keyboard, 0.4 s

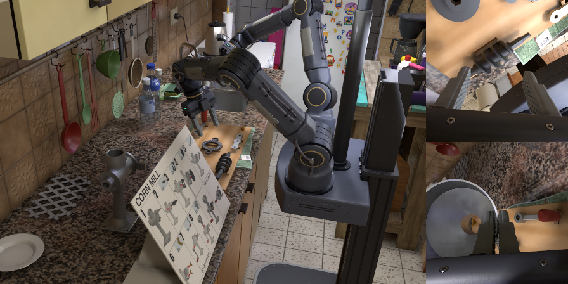R 12 607 1815, -66 53 -53, 9 76 65, 4. L 1 689 1434, 35 94 -2, 75 -26 61, 62. Base. Camera 853, 1 46 89, 100 -3 0

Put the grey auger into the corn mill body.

R> d43 f19 w99 i19 e1 l5 x4 L> d37 f42 s2 k24 e27 j3
